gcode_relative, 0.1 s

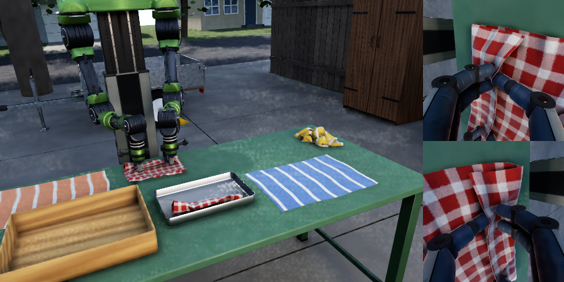R 460 -78 27, -59 0 -81, -81 5 58, 7, tips 0 -13 145, 12 12 146, -12 12 146. L 469 61 29, -58 0 -81, 81 0 -58, 0, tips 0 7 144, 12 -8 145, -12 -6 146. Base. Camera 1791 -231 673, -86 33 -39, 38 92 -5

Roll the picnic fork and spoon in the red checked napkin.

T1 G91 G1 X0.0 Y0.0 Z0.0 A0.0 B0.0 C0.0 S12.0
T2 G91 G1 X0.0 Y0.0 Z0.0 A0.0 B0.0 C0.0 S10.4
T2 M100 (thumb) 0.0 1.6 0.3
T2 M100 (index) 0.0 -1.3 0.1
T2 M100 (middle) 0.0 -1.5 1.0
